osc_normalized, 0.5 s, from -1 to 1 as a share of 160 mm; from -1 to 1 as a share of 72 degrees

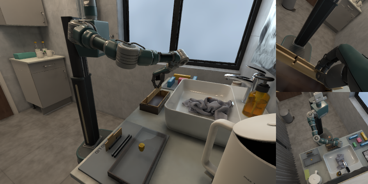R 493 -58 109, -8 0 -100, -96 27 7, 0, tips 15 39 124, 24 54 126, 6 54 125, -9 38 59, -21 40 53. Base. Camera 556 -849 426, -21 88 -42, 97 23 0

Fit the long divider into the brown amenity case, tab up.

[0.002, -0.001, -0.041, 0.000, 0.000, 0.000, 1.00, 0.000, 0.000, 0.000, 0.000, 0.000, 0.000, 0.000, 0.000, 0.000, 0.000, 0.000, 0.000, 0.000, 0.000, 0.000, 0.000, 0.000, 0.000]
